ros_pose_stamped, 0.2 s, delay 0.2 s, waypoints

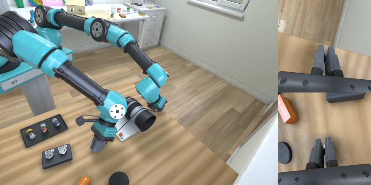R 755 -214 26, 1 -61 -79, -89 36 -29, 7. L 877 143 28, 35 49 -80, 93 -24 26, 8. Camera 994 -454 599, -30 71 -64, 86 49 13
right_pose: {position: {x: 0.7545, y: -0.2145, z: 0.0258}, orientation: {x: 0.493, y: -0.809, z: 0.278, w: 0.162}}
right_gripper: {position: 0.0074}
left_pose: {position: {x: 0.8771, y: 0.1425, z: 0.0279}, orientation: {x: -0.727, y: -0.610, z: -0.305, w: 0.078}}
left_gripper: {position: 0.0076}

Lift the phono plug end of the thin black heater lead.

right_pose: {position: {x: 0.7546, y: -0.2144, z: 0.0248}, orientation: {x: 0.493, y: -0.808, z: 0.278, w: 0.163}}
right_gripper: {position: 0.0002}
left_pose: {position: {x: 0.8771, y: 0.1425, z: 0.0269}, orientation: {x: -0.728, y: -0.607, z: -0.308, w: 0.080}}
left_gripper: {position: 0.0000}
